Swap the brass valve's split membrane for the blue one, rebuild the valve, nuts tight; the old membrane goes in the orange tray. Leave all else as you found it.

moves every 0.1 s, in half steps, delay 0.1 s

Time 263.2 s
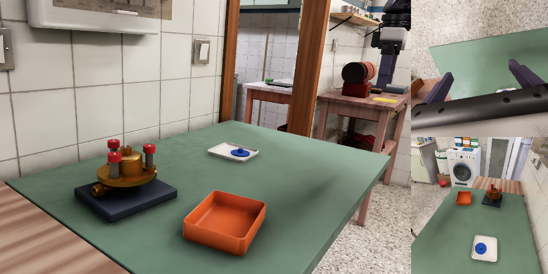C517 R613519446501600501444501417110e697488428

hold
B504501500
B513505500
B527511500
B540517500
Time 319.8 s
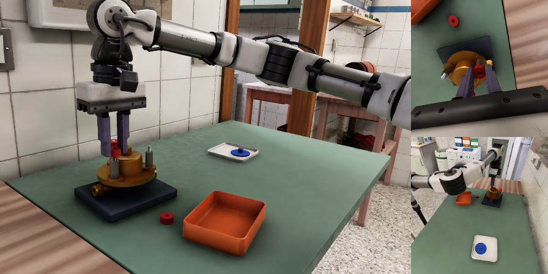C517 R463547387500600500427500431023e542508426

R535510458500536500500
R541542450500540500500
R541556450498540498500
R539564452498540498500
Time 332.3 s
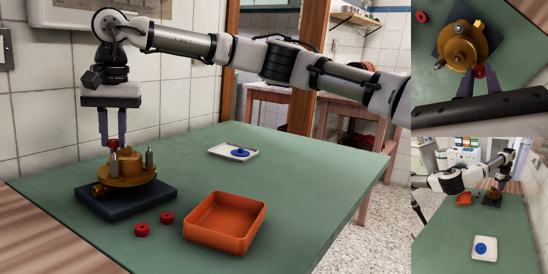C517 R457553406500600500404501471023e543509427

R500500502500380502500
R500500502500380500500
R500500502498382500500
R500500502498402500500
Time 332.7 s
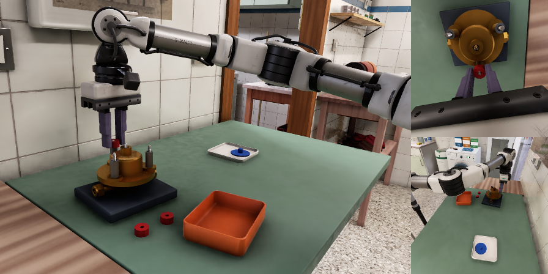C517 R457553406500600500457500410023e543509428

R500500502500426500512
R500500500500458500500
hold
hold
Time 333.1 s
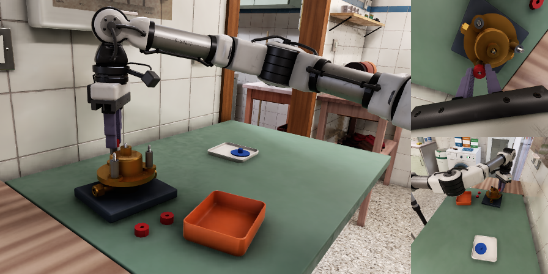C517 R457553407500600500501500400033e543510428

R500500500500508500500
R500500500500546500500e498508500
R500500500500590500500
R500502500500614500500
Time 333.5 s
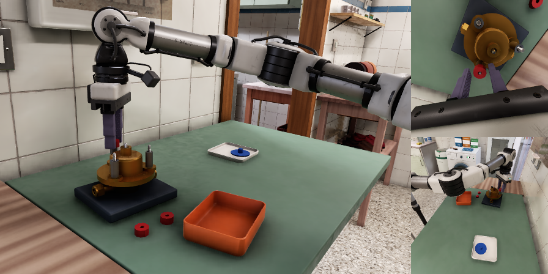C517 R457553407500600500481500402035e543511428

R500500500500620500500
R500500500500620500500
R500500500500620500500
R500500500500620500500
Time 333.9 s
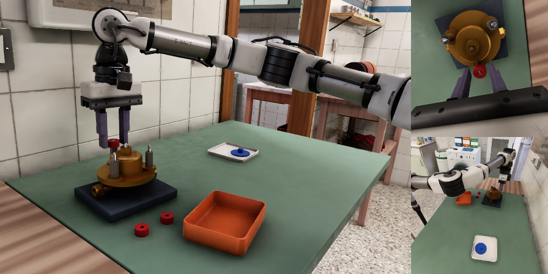C517 R457553407500600500415500447035e543510428

R500500500500620500500
R500500500500620500500
R500500500500620500500
R500500500500622500500
